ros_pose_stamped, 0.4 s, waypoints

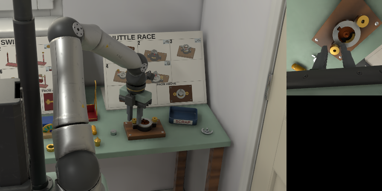R 288 454 59, 0 0 -100, 71 -70 0, 28. Camera -40 -990 995, 21 85 -49, 98 -22 4
pose: {position: {x: 0.2885, y: 0.4536, z: 0.0593}, orientation: {x: -0.923, y: -0.385, z: 0.001, w: 0.002}}
gripper: {position: 0.0282}

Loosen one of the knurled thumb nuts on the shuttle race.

pose: {position: {x: 0.2891, y: 0.4537, z: 0.0598}, orientation: {x: -0.922, y: -0.388, z: 0.001, w: 0.001}}
gripper: {position: 0.0002}
